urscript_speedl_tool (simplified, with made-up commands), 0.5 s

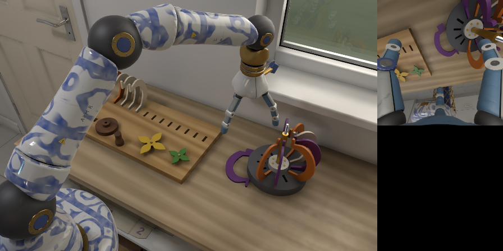R 142 625 715, -1 100 4, 20 4 -98, 142, tips 0 -83 147, 71 41 147, -71 40 147. Base. Camera 816, -1 68 73, 100 2 0

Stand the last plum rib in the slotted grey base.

speedl(in_tool([-0.027, 0.015, 0.004, -0.03, -0.01, -0.62]), a=5)
rq_move(41)
set_thumb([0.000, 0.034, 0.000])
set_index([-0.028, -0.016, 0.000])
set_middle([0.028, -0.015, 0.000])
set_base([0.000, 0.000, 0.000])
